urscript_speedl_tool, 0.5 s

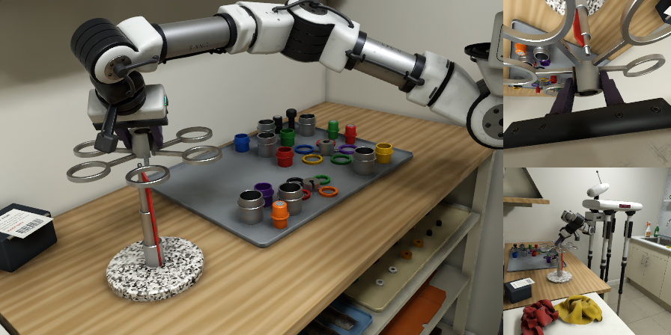R -199 281 758, -2 78 62, -100 1 -4, 41. Base. Camera 541, -2 41 91, 100 5 0

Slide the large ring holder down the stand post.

speedl(in_tool([0.028, 0.018, -0.017, 0.00, 0.01, 0.02]), a=5)
rq_move(187)
set_base([0.000, 0.000, 0.000])
